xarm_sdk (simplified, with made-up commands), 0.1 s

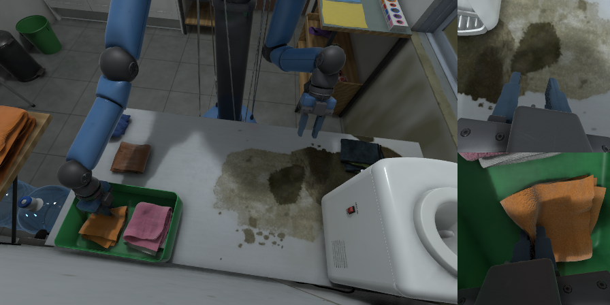R 711 -318 791, 22 0 -98, 98 -1 22, 9. L 391 320 951, 53 0 -85, 0 -100 0, 36. Base. Camera 806 102 1540, -45 -5 -89, -15 99 2
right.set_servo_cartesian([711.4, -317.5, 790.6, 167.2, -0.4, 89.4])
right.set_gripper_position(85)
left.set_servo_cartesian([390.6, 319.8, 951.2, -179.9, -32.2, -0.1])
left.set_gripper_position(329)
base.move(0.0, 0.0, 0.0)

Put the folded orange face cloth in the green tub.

right.set_servo_cartesian([711.0, -318.1, 791.0, 167.6, -0.2, 89.4])
right.set_gripper_position(47)
left.set_servo_cartesian([390.3, 320.0, 951.3, -179.9, -32.2, -0.1])
